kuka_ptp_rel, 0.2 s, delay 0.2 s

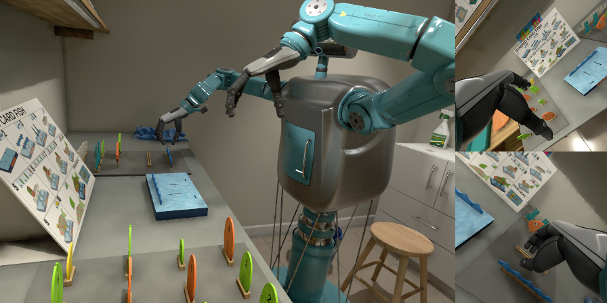R joints 113 52 -108 114 -127 62 -106, 573 -223 112, 7 0 -100, 100 1 7, 22, tips 15 28 125, 24 65 126, 6 66 125. L joints -14 113 58 124 95 -79 54, 450 289 317, 0 0 -100, -100 0 0, 96, tips 15 12 123, 21 -106 124, 4 -106 125. Torso joints 222. Base. Camera 701 855 399, -31 -91 -28, -95 30 9

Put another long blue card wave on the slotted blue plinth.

R: PTP_REL {A1 -2.28, A2 2.97, A3 -0.82, A4 -0.34, A5 -2.44, A6 -2.94, A7 -0.78}
R: GRIP(22.2)
L: PTP_REL {A1 0.02, A2 -0.06, A3 0.00, A4 -0.03, A5 0.01, A6 -0.02, A7 -0.08}
